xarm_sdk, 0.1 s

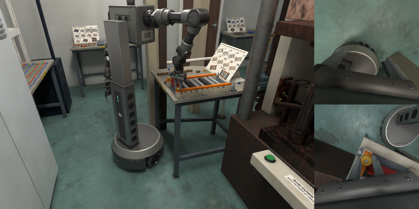R 40 -501 948, 0 0 -100, -14 99 0, 29. L -20 384 562, 0 0 -100, 98 17 0, 110. Base. Camera -1024 -1353 1549, 62 63 -48, 70 -71 -2
right.set_servo_cartesian([39.9, -501.4, 947.6, 179.9, 0.1, -171.8])
right.set_gripper_position(227)
left.set_servo_cartesian([-20.0, 384.2, 561.9, -179.9, 0.2, 100.1])
left.set_gripper_position(850)
base.move(0.0, 0.0, 0.0)

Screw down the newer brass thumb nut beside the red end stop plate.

right.set_servo_cartesian([39.0, -500.9, 947.5, 179.9, 0.1, -203.1])
right.set_gripper_position(0)
left.set_servo_cartesian([-19.9, 384.3, 561.7, -179.8, 0.2, 100.1])
